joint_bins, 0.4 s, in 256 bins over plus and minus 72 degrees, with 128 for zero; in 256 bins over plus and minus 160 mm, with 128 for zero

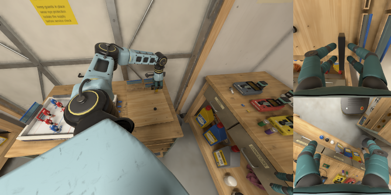R joints -18 134 35 127 -51 73 142, 358 -201 289, 0 0 -100, 0 100 0, 112, tips 19 -66 131, 19 66 131, -19 66 131, -19 -66 131. L joints 95 68 -113 79 -85 72 73, 490 458 84, 0 0 -100, 45 89 0, 25, tips 19 20 131, 19 -21 131, -19 -20 131, -19 20 131. Torso joints 769. Base. Head 53 50. Camera 99 63 605, 38 52 -77, 80 -60 0

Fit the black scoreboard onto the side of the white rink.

128 128 128 128 128 128 128 255 128 128 128 128 128 128 128 128 128 128 128 128 128 128 128 128 128 128 128 27 128 125 128 128 131 128 128 131 128 128 125 128 128 128 128 128 128 128
